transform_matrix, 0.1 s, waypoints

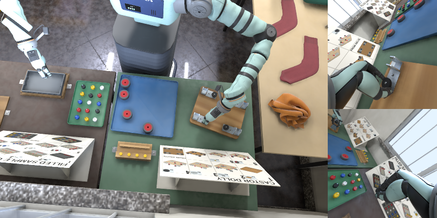R 469 -299 219, 14 10 -98, 81 57 18, 0, tips 12 34 104, 18 42 105, 4 41 105. L 439 401 37, -1 0 -100, -84 55 1, 13, tips 13 -22 104, 13 -59 105, 6 -37 62. Base. Camera 794 206 1065, -33 -2 -94, -22 97 6
right matrix: -0.574 0.806 0.144 0.469 0.819 0.566 0.099 -0.299 -0.002 0.175 -0.985 0.219; gripper: 0.000; thumb: 0.012 0.034 0.104; index: 0.018 0.042 0.105; middle: 0.004 0.041 0.105
left matrix: -0.550 -0.835 -0.010 0.439 -0.835 0.550 0.004 0.401 0.002 0.011 -1.000 0.037; gripper: 0.013; thumb: 0.013 -0.022 0.104; index: 0.013 -0.059 0.105; middle: 0.006 -0.037 0.062
base: 0.000 0.000 0.000

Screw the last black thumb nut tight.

right matrix: -0.565 0.813 0.141 0.470 0.825 0.556 0.099 -0.298 0.002 0.172 -0.985 0.219; thumb: 0.013 0.038 0.103; index: 0.017 0.039 0.105; middle: 0.004 0.040 0.105
left matrix: -0.883 -0.469 -0.004 0.440 -0.469 0.883 -0.005 0.401 0.006 -0.002 -1.000 0.037; gripper: 0.000; thumb: 0.013 -0.026 0.104; index: 0.014 -0.052 0.104; middle: 0.006 -0.037 0.060
base: 0.000 0.000 0.001
